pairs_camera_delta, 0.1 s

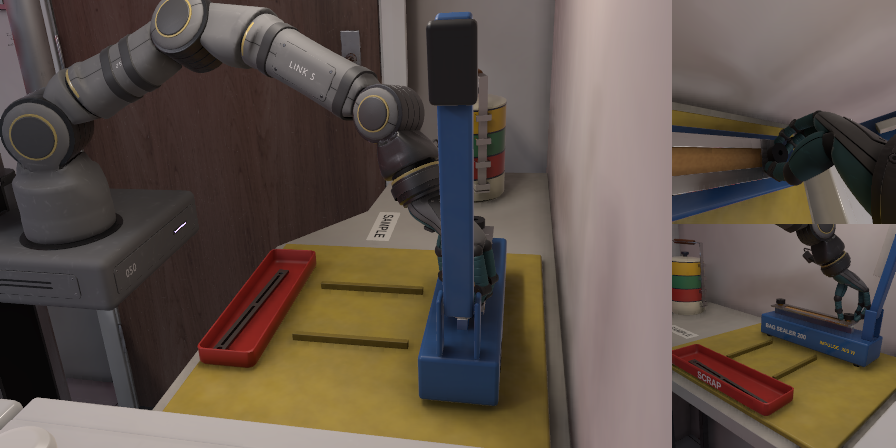R 141 77 771, 6 91 40, 57 30 -77, 23, tips 14 21 104, 21 57 105, 4 56 105. Base. Camera 491, -7 -92 -39

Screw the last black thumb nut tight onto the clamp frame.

position x=+0 y=-1 z=+1 rotation rx=-2.5 ry=-32.5 rz=-14.1 grip=+9 thumb thumb_x=-1 thumb_y=-5 thumb_z=+0 index index_x=-1 index_y=+7 index_z=+0 middle middle_x=+0 middle_y=+4 middle_z=+0 | base forward=+0 left=+0 turn_left=+0.0
